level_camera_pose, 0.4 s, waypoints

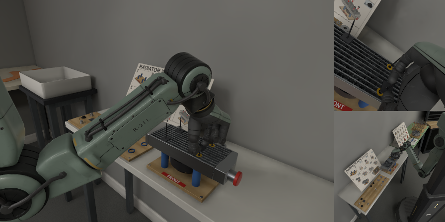R 110 320 488, -1 100 0, 69 0 73, 8, tips 22 36 129, 24 73 131, 8 53 78, -13 51 69. Base. Camera 445, 1 39 92, 100 -4 0
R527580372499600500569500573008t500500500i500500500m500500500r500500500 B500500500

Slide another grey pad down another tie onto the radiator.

R527586372500600500569500573000t500503499i501496498
